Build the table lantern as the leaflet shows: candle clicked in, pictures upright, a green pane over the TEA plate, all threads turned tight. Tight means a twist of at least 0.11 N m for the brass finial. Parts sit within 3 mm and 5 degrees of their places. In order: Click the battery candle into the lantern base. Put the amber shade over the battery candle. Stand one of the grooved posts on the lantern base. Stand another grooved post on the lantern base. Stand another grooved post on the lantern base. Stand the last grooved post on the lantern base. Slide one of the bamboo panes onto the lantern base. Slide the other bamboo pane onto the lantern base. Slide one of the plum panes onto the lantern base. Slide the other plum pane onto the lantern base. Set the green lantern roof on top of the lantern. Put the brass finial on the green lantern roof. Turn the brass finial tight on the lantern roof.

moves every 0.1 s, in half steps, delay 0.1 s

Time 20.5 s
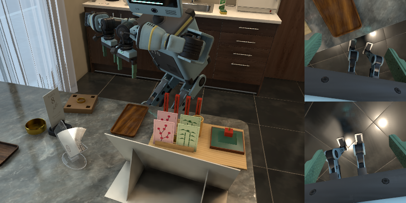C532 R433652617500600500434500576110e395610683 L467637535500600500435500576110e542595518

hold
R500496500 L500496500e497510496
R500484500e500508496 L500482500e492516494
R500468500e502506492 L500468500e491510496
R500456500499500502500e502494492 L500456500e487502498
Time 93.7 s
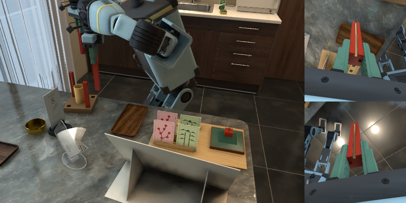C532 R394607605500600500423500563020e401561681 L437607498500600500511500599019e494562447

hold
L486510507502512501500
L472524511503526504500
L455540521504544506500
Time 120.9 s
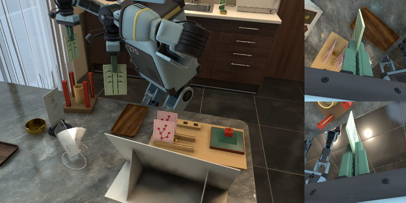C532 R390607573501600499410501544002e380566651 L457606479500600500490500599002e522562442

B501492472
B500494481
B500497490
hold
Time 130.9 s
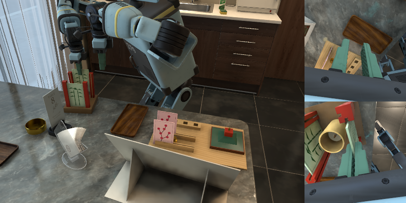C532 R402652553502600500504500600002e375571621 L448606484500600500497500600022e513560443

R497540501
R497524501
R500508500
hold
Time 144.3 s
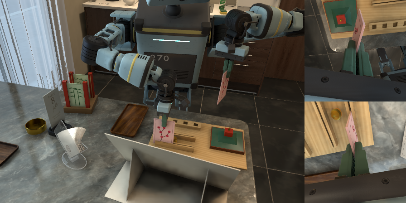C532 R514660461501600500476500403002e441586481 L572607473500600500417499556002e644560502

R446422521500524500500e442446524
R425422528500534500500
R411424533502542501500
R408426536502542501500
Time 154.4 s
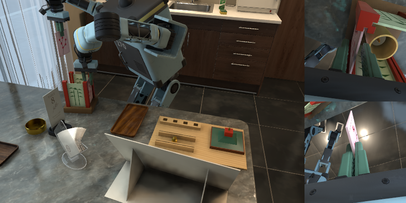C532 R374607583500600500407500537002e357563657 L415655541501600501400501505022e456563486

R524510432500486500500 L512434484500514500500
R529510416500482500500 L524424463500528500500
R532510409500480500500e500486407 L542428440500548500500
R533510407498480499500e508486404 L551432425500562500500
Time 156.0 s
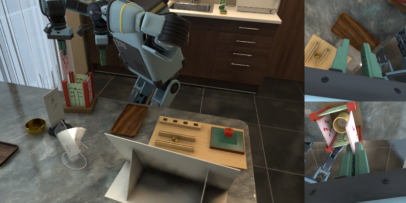C532 R390616540501600500400501505002e360562612 L447606495500600500482500598022e517561463

L500500500
hold
R500502500
R499508502499498502500
R499512502
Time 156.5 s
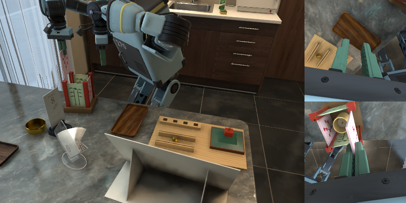C532 R390616540501600500400501505002e360562612 L447606495500600500482500598022e517561463

R499512502
R500510500
R502510501
R502510501
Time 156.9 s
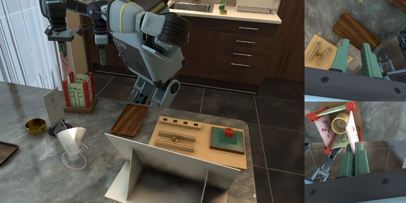C532 R389619540500600500400500504002e359563612 L447606495500600500482500598022e517561463

R500512500
R500510500
hold
hold
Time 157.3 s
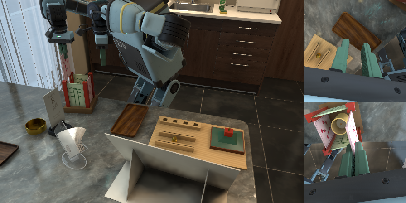C532 R390621541500600500400500504002e359564612 L447606495500600500482500598022e517561463

hold
R500520500
R498544499
R500566500e494524493
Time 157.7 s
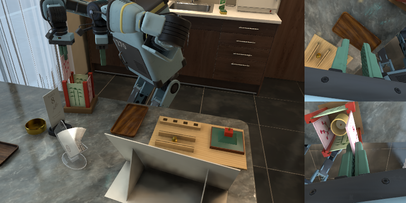C532 R390626541500600500400500504002e358567611 L447606495500600500482500598022e517561463

R500578500
R500586500
R500586500
R500578500
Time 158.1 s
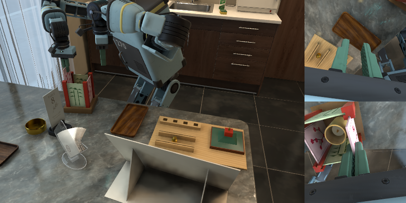C532 R389644540500600500400500504002e357575609 L447607495500600500482500598022e517561463

R500572500e498532490
R500556500
R500538500
R500518500
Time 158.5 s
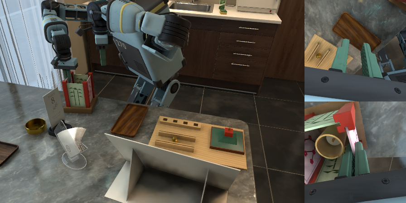C532 R389656540500600500400500504002e356580608 L447606495500600500482500598022e517561463

hold
hold
R500502500500500500520
hold
hold
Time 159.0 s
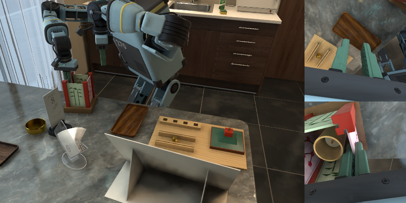C532 R389657540500600500400500504009e356582608 L447606495500600500482500598022e517561463

hold
R501496498
R501480498
R499458502
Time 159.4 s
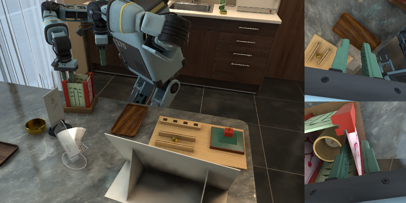C532 R389657540500600500400500504022e356582608 L447606495500600500482500598022e517561463

R496436514500502500500
R490420531500506500500
R481416555500514500500e489450566
R472420578500518500500e489452588
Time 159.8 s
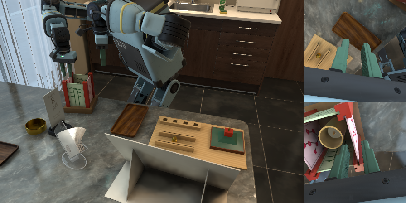C532 R388641545500600499400500508022e355572617 L447606495500600500482500598022e517560463

R470424587502520501500
R468424591503520499500
R467422588501520498500
R470424587500520500500
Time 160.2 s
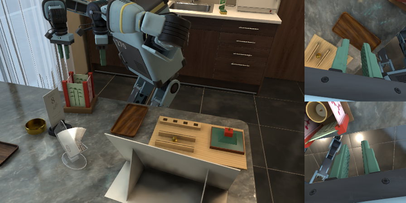C532 R381624564500600499402500522022e354566640 L447606495500600500482500598022e517561463

R472428582502518501500e514480591
R475436572503516499500e516486578
R481454553503514499500e513494557
R487470536
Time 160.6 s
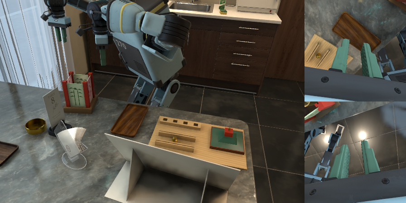C532 R375610581500600499406500535022e357563657 L447606495500600500482500598022e517561463

R491484518500504500500
R496494505500502500500
R500500500
hold
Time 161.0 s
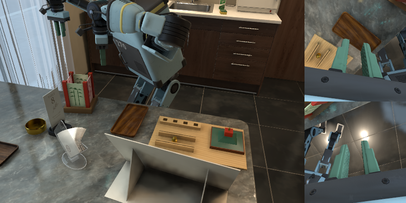C532 R374606584500600499407500537022e357563659 L447606495500600500482500598022e517561463

hold
hold
B500501502
B501505509
B501509519
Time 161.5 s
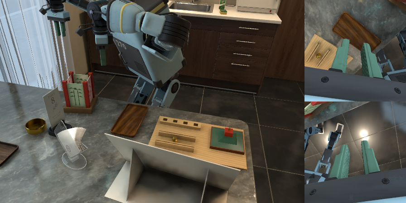C532 R374607583500600499407500537022e357563657 L447606495500600499481501598022e518561463

B502514529
B502518538
B502523546
B502526554
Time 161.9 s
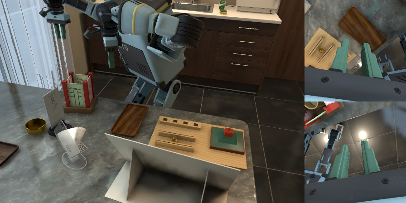C532 R380607567500600499404500528022e356563636 L461606486500600499472501596022e538561461

B503529561
B503532567
B503534571
B503536574
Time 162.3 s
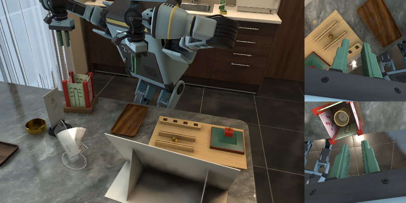C532 R396607537500600500400500509022e359563599 L491606473500600500454500589022e572561463

B502537576
B502537577
B503537577
B503537576
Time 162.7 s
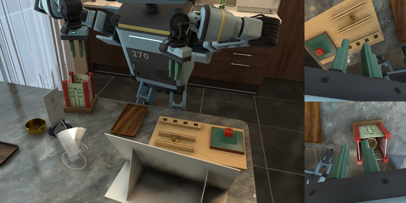C532 R423607505500600500401500486022e372563556 L530607465500600500435500576022e611561474

B503535573
B502532568
B502530563
L498498504500500500500 B502527556
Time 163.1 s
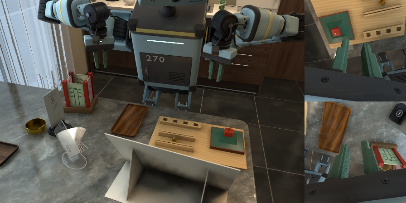C532 R454607482500600500407500464022e393563522 L567607466500600500420500560022e643561492

B503524549
L498500499 B503520541
B502515532
B501510523
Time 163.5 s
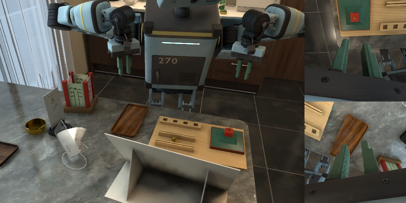C532 R476607470500600500412500452022e408563504 L591607471500600500412500548022e661561506

B500506513
hold
hold
hold
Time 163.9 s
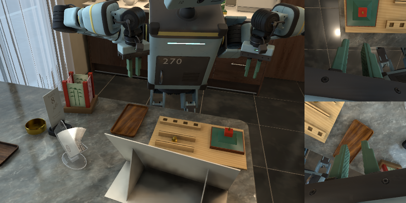C532 R481607469500600499414500449022e411563501 L596606473500600500411500545022e664561509

hold
hold
R511516501500500500524 L500500500500500500534
R521534501 L500500500
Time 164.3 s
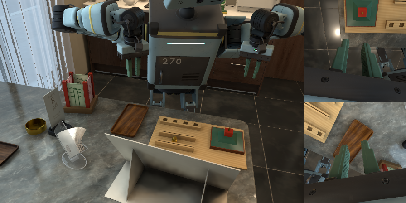C532 R481607469500600499414500449023e411563500 L596606473500600500411500545022e664561509

R538558500
R550574502
R559588501e538516452
R561594502e549516448
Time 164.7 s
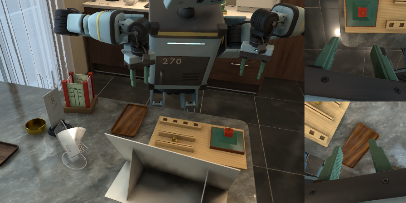C532 R490621469500600500414500449046e418566491 L596606473500600500411500545056e664561509

R564596501
R564596501
R564598501
R564598501
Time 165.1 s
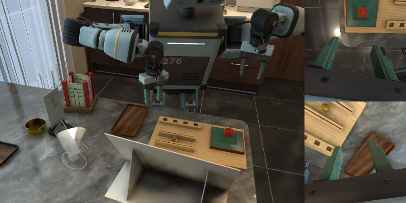C532 R504642469500600500414500449046e431574479 L596606473500600500411500545056e664561509

R564598501500500500500e573546453
R564596501e573548459
R560588500e566552467
R551578500e560550476
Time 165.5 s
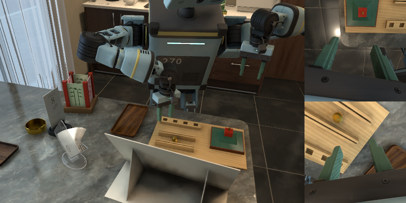C532 R518663470499600500414500449046e447585470 L596606473500600500411500545056e664561509

R538560500e545538484
R525538499
R512518499
hold
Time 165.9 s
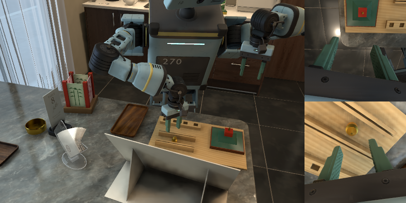C532 R526675470499600500414500449046e454591467 L596606473500600500411500545056e664561509

R500500500
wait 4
L497500501
hold
hold
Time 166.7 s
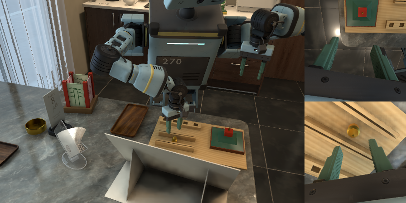C532 R526675470500600500414500449046e454591467 L596606473500600500411500545056e664561509

hold
R507514490
R511530481
R510548485
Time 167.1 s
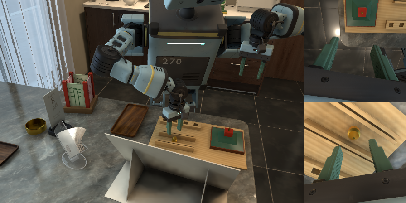C532 R527678468500600500414500449046e456593467 L596606473500600500411500545056e664561509

R504556491
R503550499
R500538500
R500542500
